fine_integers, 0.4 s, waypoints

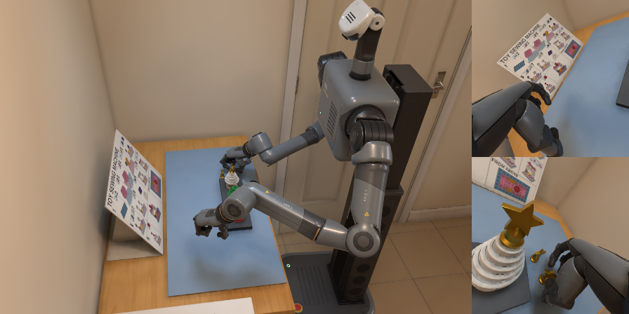R 431 -207 31, 6 -5 -100, 81 -59 8, 11, tips 17 27 108, 26 65 109, 6 44 75, -13 40 66. L 537 248 150, 0 0 -100, -90 44 0, 29, tips 17 -15 108, 27 -77 109, 6 -44 74, -13 -40 67. Base. Camera 542 1134 1181, -7 -78 -63, -100 8 2
43057,-20703,3090,27360,13902,445,1078,1700,2715,10758,2560,6510,10927,560,4376,7504,-1310,4016,6641,53705,24798,15045,16639,-26633,-25,2891,1737,-1517,10787,2677,-7736,10913,560,-4379,7445,-1310,-4020,6665,0,0,0

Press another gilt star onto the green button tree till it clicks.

43065,-20697,2480,27373,13900,454,193,1701,3187,10755,2425,5637,10932,560,4425,7504,-1325,4014,6603,53695,24795,15048,16640,-26634,-25,2903,1746,-1509,10787,2666,-7661,10910,560,-4389,7411,-1319,-4036,6604,-1,0,-1
